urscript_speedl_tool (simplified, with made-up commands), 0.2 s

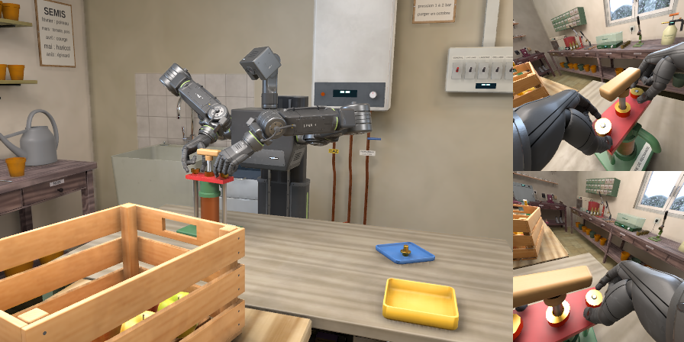R -187 263 1345, 12 86 -49, -96 -1 -27, 21, tips 13 16 104, 13 62 106, 6 36 62, -8 34 55, -18 33 50. L -93 264 1285, -29 87 39, 81 1 59, 20, tips 12 -17 104, 12 -63 105, 6 -36 62, -8 -34 55, -18 -33 50. Base. Camera 1302, 0 20 98, 100 -1 0

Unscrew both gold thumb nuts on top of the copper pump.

right: speedl(in_tool([0.000, 0.000, 0.000, -0.62, -0.04, 1.06]), a=5)
right: rq_move(188)
right: set_thumb([0.000, 0.000, 0.000])
right: set_index([0.000, 0.000, 0.000])
right: set_middle([0.000, 0.000, 0.000])
right: set_ring([0.000, 0.000, 0.000])
right: set_little([0.000, 0.000, 0.000])
left: speedl(in_tool([-0.002, -0.005, -0.001, -0.61, 0.03, 1.08]), a=5)
left: rq_move(192)
left: set_thumb([0.000, 0.000, 0.000])
left: set_index([0.000, 0.000, 0.000])
left: set_middle([0.000, 0.000, 0.000])
left: set_ring([0.000, 0.000, 0.000])
left: set_little([0.000, 0.000, 0.000])
set_base([0.000, 0.000, 0.00])
